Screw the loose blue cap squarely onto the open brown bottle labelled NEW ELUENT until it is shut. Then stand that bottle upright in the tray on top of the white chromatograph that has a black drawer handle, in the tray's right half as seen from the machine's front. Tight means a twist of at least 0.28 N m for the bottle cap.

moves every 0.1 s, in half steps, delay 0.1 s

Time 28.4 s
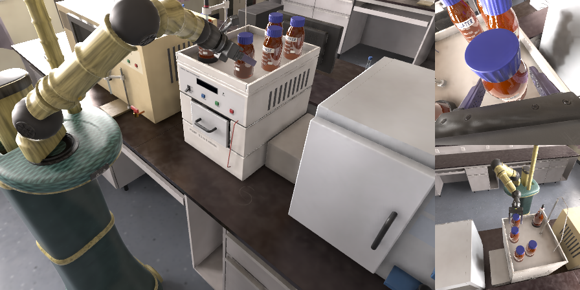C540 R526615501569558543553500415101e458551408

R474474485
R464460478
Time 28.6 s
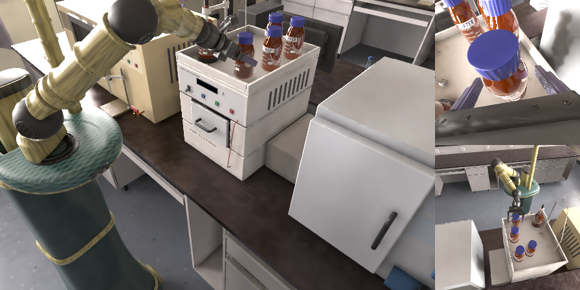C540 R524613500569558543553500415102e456548407

R454452471e451456472
R448446467e441450470
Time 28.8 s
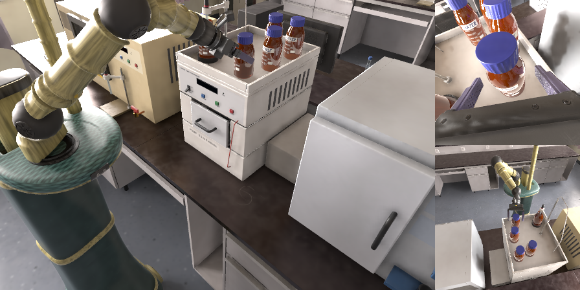C540 R520608497569558543553500415102e451543404

R446444466e433446471
R448444467e429446476
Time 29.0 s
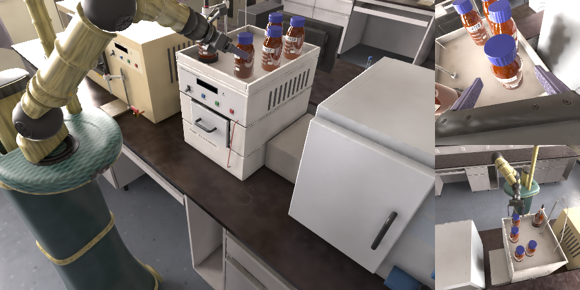C540 R514602493569558543553500415102e443537400

R451450472e430454482
R460458477
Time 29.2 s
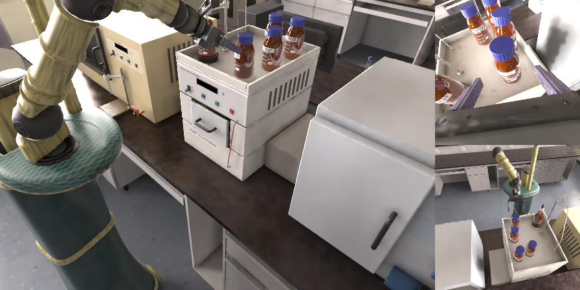C540 R509596490569558543553500415102e436532398

R472472484
R483484489
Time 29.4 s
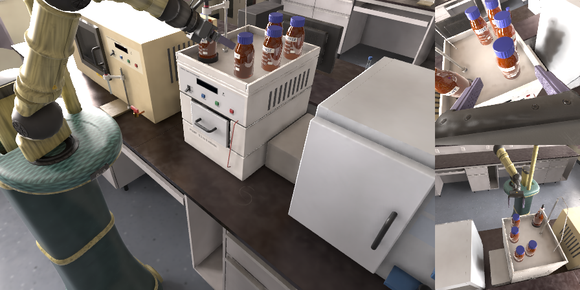C540 R504592487569558543553500415102e430529397

R493492496
hold
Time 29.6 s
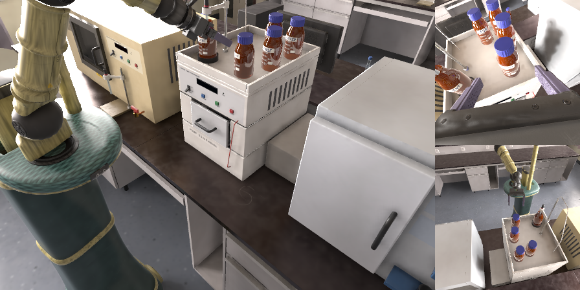C540 R503591487569558543553500415102e428528397

hold
hold
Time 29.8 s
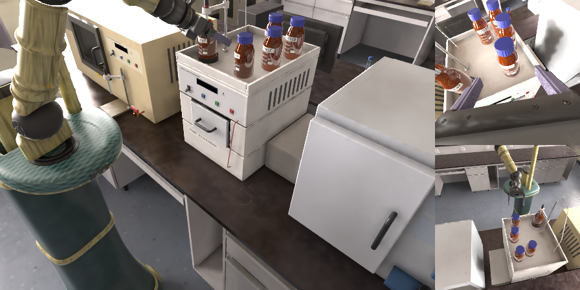C540 R503591487569558543553500415102e428528397

hold
hold
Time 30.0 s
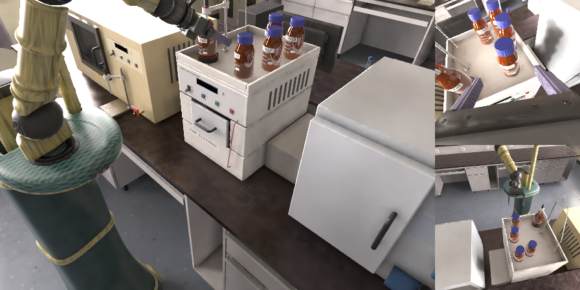C540 R503591487569558543553500415102e428528397

hold
hold
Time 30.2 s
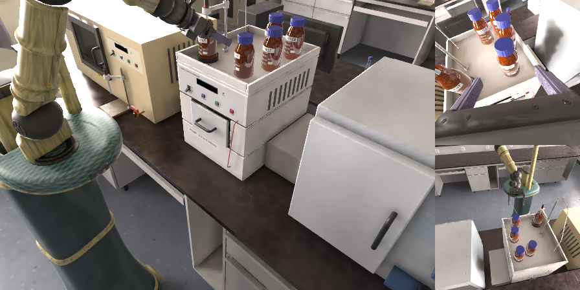C540 R503591487569558543553500415102e428528397

hold
hold
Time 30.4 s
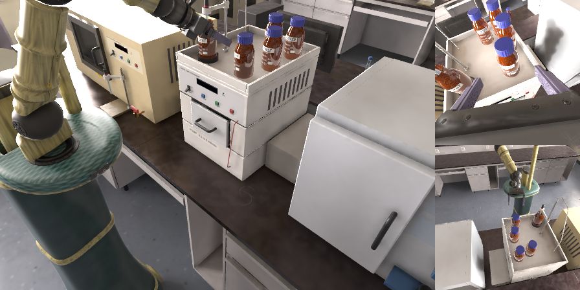C540 R503591487569558543553500415102e428528397

done
